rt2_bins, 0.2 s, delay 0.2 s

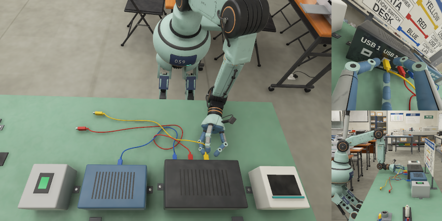R 579 59 57, 96 -26 -9, -25 -96 9, 36, tips 0 -25 146, 22 12 146, -23 13 146. Base. Camera 806 -148 713, -53 6 -85, 2 100 6

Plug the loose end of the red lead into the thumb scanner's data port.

0 127 128 129 128 128 128 176 128 128 128 128 128 129 128 128 128 128 128 128
